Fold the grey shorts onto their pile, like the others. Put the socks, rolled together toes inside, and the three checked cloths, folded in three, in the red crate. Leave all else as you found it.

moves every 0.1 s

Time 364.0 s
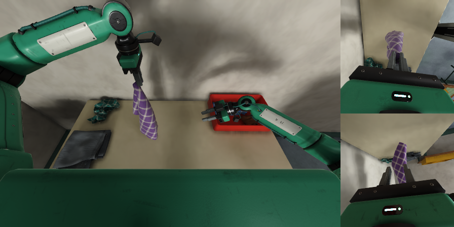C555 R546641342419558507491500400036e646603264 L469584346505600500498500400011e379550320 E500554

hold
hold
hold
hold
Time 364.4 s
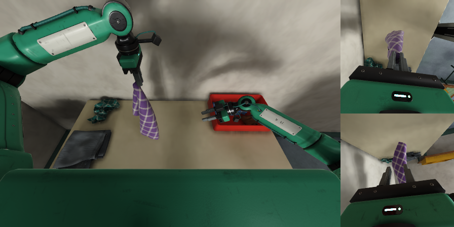C555 R546641342419558507491500400036e646603264 L469584346505600500498500400011e379550320 E500554

hold
hold
hold
hold
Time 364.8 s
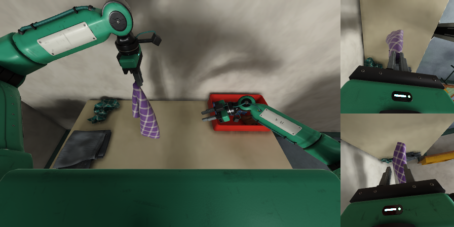C555 R546641342419558507491500400036e646603264 L469583346505600500498500400011e379550320 E500554

hold
hold
hold
hold
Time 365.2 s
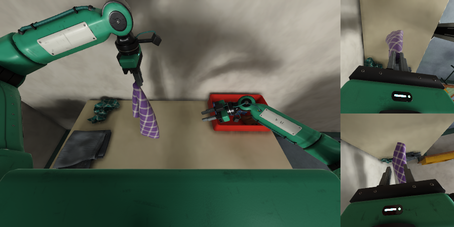C555 R546641342419558507491500400036e646603264 L469583346505600500498500400011e379550320 E500554

hold
hold
hold
hold
